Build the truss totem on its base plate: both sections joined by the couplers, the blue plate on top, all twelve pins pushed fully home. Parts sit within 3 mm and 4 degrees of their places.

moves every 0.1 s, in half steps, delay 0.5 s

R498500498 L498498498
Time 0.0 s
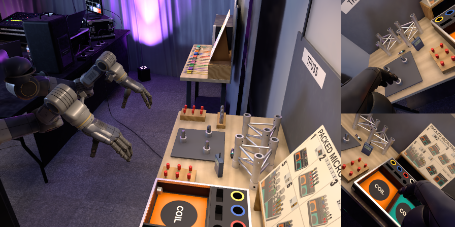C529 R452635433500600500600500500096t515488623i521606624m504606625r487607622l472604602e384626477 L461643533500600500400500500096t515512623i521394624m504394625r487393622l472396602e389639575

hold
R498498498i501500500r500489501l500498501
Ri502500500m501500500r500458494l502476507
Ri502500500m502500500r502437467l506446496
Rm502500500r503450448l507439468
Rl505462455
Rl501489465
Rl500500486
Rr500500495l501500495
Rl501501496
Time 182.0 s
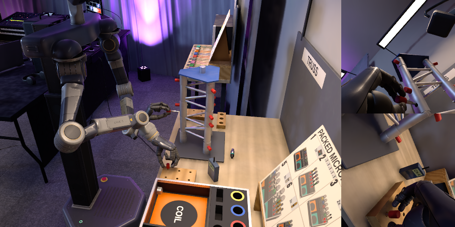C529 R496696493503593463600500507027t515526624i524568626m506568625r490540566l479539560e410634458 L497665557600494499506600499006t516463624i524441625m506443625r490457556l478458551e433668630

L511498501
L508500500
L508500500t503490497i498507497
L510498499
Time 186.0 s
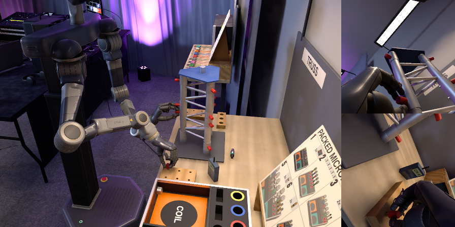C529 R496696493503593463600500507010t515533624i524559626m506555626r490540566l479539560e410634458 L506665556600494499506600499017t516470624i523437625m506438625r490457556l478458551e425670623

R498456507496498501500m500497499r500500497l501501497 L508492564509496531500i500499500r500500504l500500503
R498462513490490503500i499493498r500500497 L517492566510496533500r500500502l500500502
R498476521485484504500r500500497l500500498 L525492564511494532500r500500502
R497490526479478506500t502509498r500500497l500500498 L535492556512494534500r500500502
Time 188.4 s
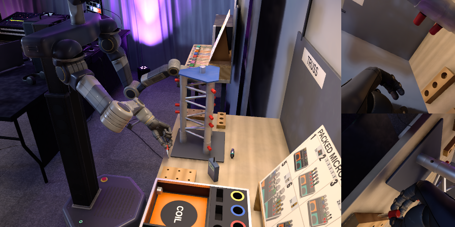C529 R494690521546540421556557561006t515535624i524559626m506554624r490543556l478542551e452622474 L552664615523590536403516520019t515471624i523436625m506437625r490460566l478461560e450663623

R493506525474474505500 L501496502
R493506527474472505500i498490497m500499500
R493506527475472507500
R495506524475474507500
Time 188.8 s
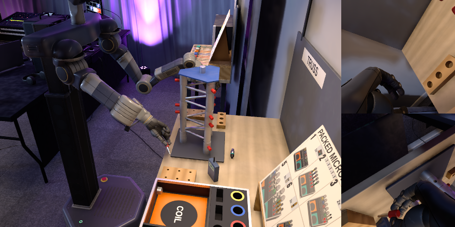C529 R494691527560527425539572558006t515535624i524559626m506554624r490543556l478542551e460620483 L559664620508591541402500518019t515471624i523436625m506437625r490460566l478461560e464654623

R495506524475474507500
R493504525475474507500
R493504525475474507500
R495504524475474507500
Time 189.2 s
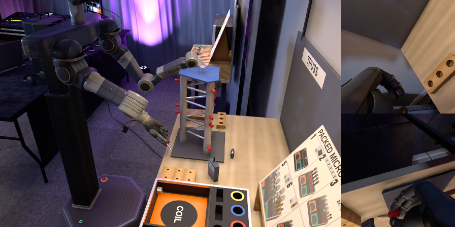C529 R493692532572518433526583550006t515536624i524559626m506554625r490543556l478542551e465619491 L559663620508591541402501518019t515471624i523436625m506437625r490460566l478461560e465654623

R497504524475472507500e508496529
R495504524475472507500e501508518
R494504523475474507500e501508518
R496502514485484504500
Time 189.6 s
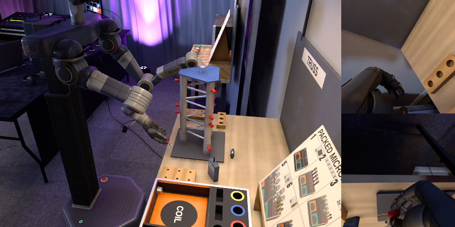C529 R493693538584510446512592537006t515536624i524559626m506554625r490543556l478542551e468618499 L559664620508591541402501518019t515471624i523436625m506437625r490460566l478461560e465654623

R497500505494494502500
hold
hold
hold
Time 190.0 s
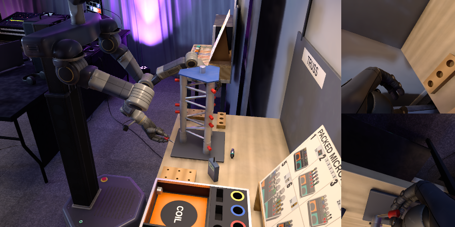C529 R493694544593507463501598520006t515536624i524559626m506554625r490543556l478542551e469619505 L559664620508591541402501518019t515471624i523436625m506437625r490460566l478461560e465654623

hold
R498498499 L498498499
R497498497
L497498497
hold
Ri498489496
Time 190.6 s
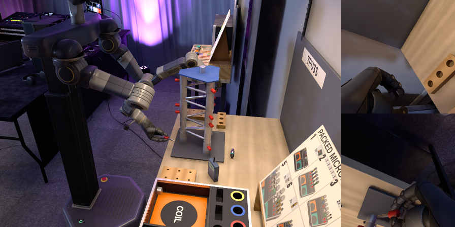C529 R493694545594506465500599517006t515536624i524559626m506554625r490543556l478542551e470618506 L559664620508591541402501518019t515471624i523436625m506437625r490460566l478461560e465654623

hold
R499500504496496499500
R498502513484484503500e500504508
R496504522477476507500t504512496e498510509
R495504524475474507500e503502518
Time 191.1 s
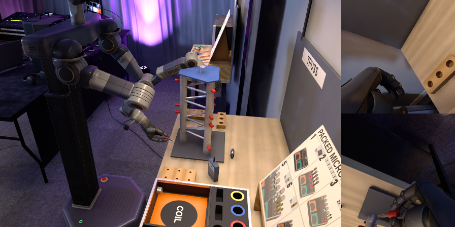C529 R493694545594506465500599517006t515536624i524559626m506554625r490543556l478542551e470618505 L559664619508591541402501518019t515471624i523436625m506437625r490460566l478461560e465654623

R495504524473472508500e504500520
R497502524473472508500e498506509 L498498501
R496502522475474507500e501502510
R496502522474474505500e505494517
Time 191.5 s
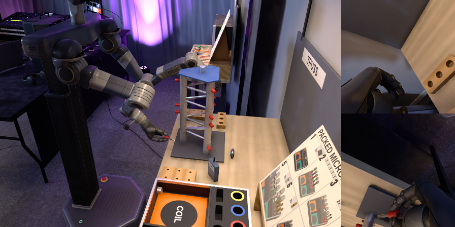C529 R493695547596505472497600509006t515535624i524559626m506554625r490543556l478542551e470619507 L559664619508591541402501518019t515471624i523436625m506437625r490460566l478461560e465654623

R502502520476476505500e500502508
R506500515483482505500e499502496
R509500508490488503500e501496496
R511500501494494502500
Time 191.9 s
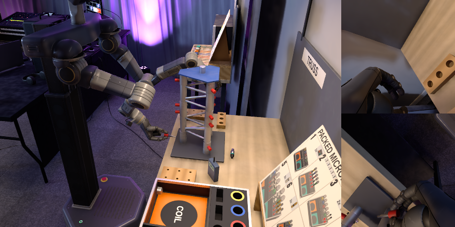C529 R492696554599508493491599486006t515536624i524559626m506554625r490543556l478542551e470620510 L559664619508591541402501518019t515471624i523436625m506437625r490460566l478461560e465654623

R508500498498498501500
hold
hold
hold
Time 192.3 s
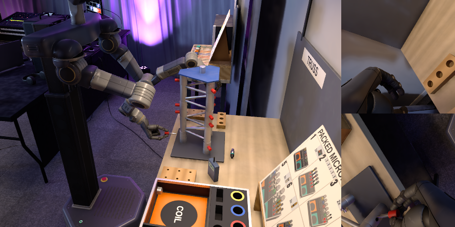C529 R493696558599512506490595472006t515536624i524559626m506554625r490543556l478542551e470620511 L559664619508591541402501518019t515471624i523436625m506437625r490460566l478461560e465654623

R500498500501500502500
R503496503503500510500
R505496503503500512500
R508498500
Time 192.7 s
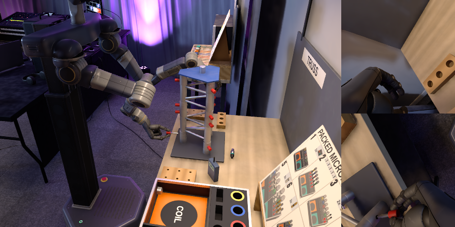C529 R495697558599512507491595470006t515536624i524559626m506554625r490543556l478542551e470619511 L559664619508591541402501518019t515471624i523436625m506437625r490460566l478461560e465654623

R510498499
R510498497
R508498498
R510500497
R510500497
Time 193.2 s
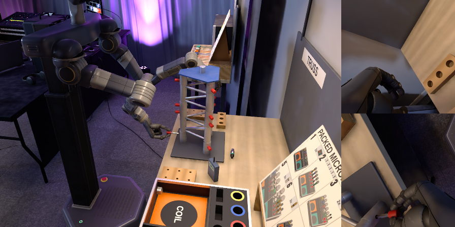C529 R496696558598518508485595472006t515536624i524559626m506554625r490543556l478542551e471617509 L559664619508591541402501518019t515471624i523436625m506437625r490460566l478461560e465654623

R510498497
R510498497e499500488
R510498497e496504487
R508500498e497504488
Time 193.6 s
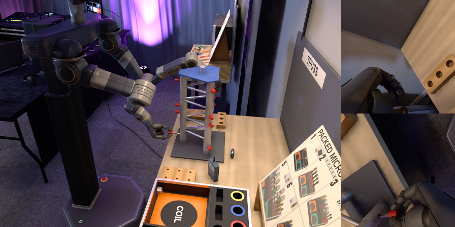C529 R498696558598518508485595472006t515536624i524559626m506554625r490543556l478542551e471616508 L559664619508591541402501518019t515471624i523436625m506437625r490460566l478461560e465654623

R508500498500498500500e497504490
R510498497e497504490
R510498497e497502490
R510498497e496504493
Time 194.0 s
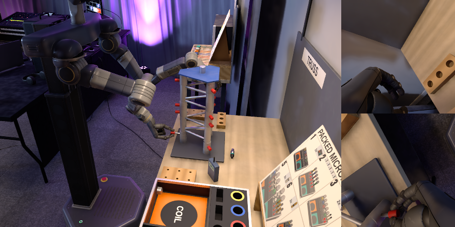C529 R501696557598518508485595472006t515536624i524559626m506554625r490543556l478542551e471616507 L559664619508591541402501518019t515471624i523436625m506437625r490460566l478461560e465654623

R508500498
R508500498
R510498497
R510498497
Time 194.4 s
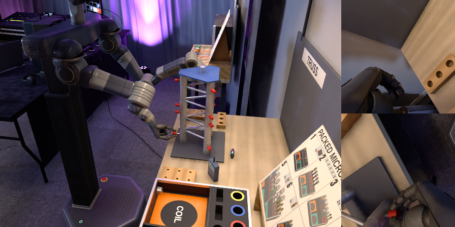C529 R503696557598518508485595472006t515536624i524559626m506554625r490543556l478542551e470617505 L559664619508591541402501518019t515471624i523436625m506437625r490460566l478461560e465654623

hold
hold
Rt503510497i498491496 Lt500503500i500497500m500496500
R500498500t501504499i499496499m500499500 Lt500511500i500489500m500488500
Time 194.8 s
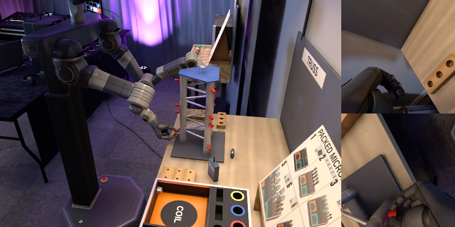C529 R506696556598518508485595472006t515536624i524559626m506554625r490543556l478542551e470617504 L559664619508591541402501518019t515471624i523436625m506437625r490460566l478461560e465654623

Rt500499500i500501500m500501500 Lt500515500i500485500m500485500
Rt500498500i500502500m500502500 Li500489500
Rt500497500i500503500m500503500 Lt500506500
Rt500496500i500503500m500505500
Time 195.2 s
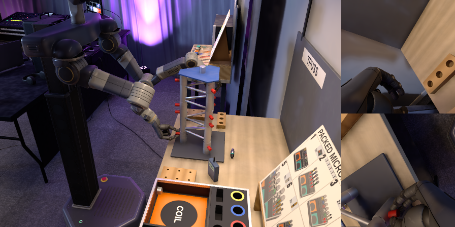C529 R507696556598518508485595472006t515536624i524559626m506554625r490543556l478542551e470617504 L559664619508591541402501518019t515471624i523436625m506437625r490460566l478461560e465654623

R492500500t500490500i499509499m500512500r500499504l501498502
R482498501t500483500i499515499m500519500l501497503
R468496503t500484500i499515499m500518500r500498507l500498505
R453494503t500490500
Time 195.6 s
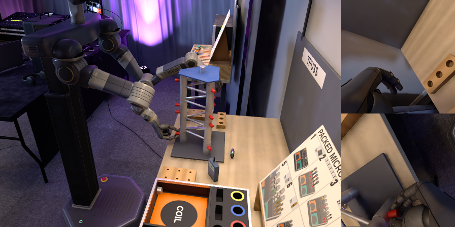C529 R507696556598518508485595471009t515534624i524561626m506556625r490543556l478542551e470617504 L559664619508591541402501518048t515485624i523422625m506422625r490460566l478461560e465654623

R438486508r500501503l501500503
R426476511r500500502l501500502
R417468514r500500502
R409464516r500499502l500500502
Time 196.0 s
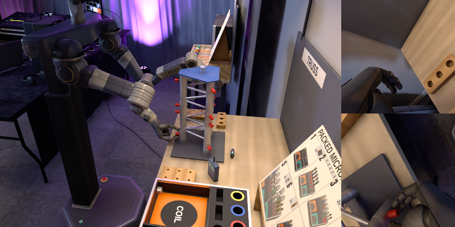C529 R505696556598518508485595471036t515521624i524573625m506572625r490542559l479539554e470617504 L559664619508591541402501518050t515486624i523421625m506421625r490460566l478461560e465654623

R411464516
R418466513
R438474510e497518534
R460484507
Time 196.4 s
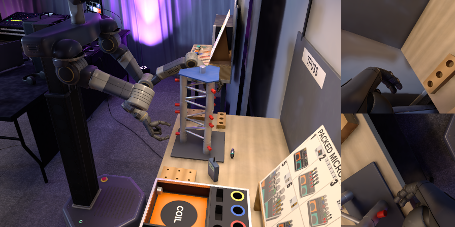C529 R490692558598518509485595471050t515514624i523580625m506579625r490541564l479539558e469620506 L559664619508591541402501518050t515486624i523421625m506421625r490460566l478461560e465654623

R482492503
R494498500
hold
hold
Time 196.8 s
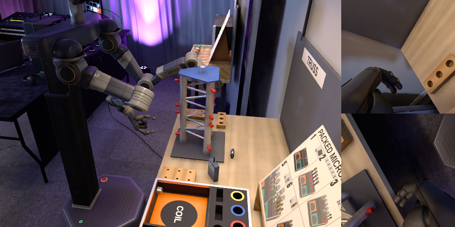C529 R472685562598518509485595472050t515514624i523580625m506579625r490540566l478539559e468625513 L559664619508591541402501518050t515486624i523421625m506421625r490460566l478461560e465654623

hold
hold
hold
hold
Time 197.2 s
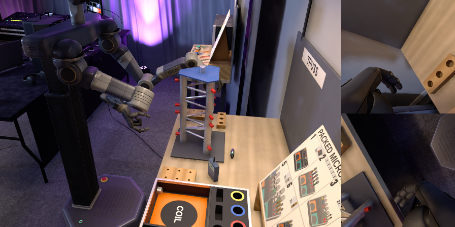C529 R469683562598518508485595472050t515514624i523580625m506579625r490540566l478539559e468626515 L559664619508591541402501518050t515486624i523421625m506421625r490460566l478461560e465654623

hold
hold
hold
hold
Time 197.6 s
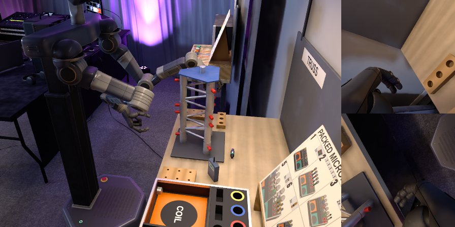C529 R469683562598518508485595471050t515514624i523580625m506579625r490540566l478539559e468626515 L559664619508591541402501518050t515486624i523421625m506421625r490460566l478461560e465654623

hold
hold
hold
hold
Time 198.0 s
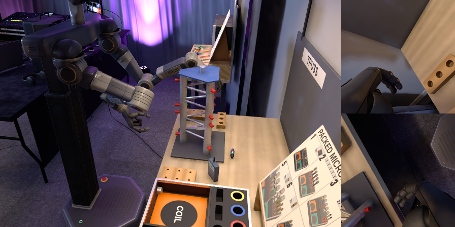C529 R469683562598518508485595471050t515514624i523580625m506579625r490540566l478539559e468626515 L559664619508591541402501518050t515486624i523421625m506421625r490460566l478461560e465654623

done
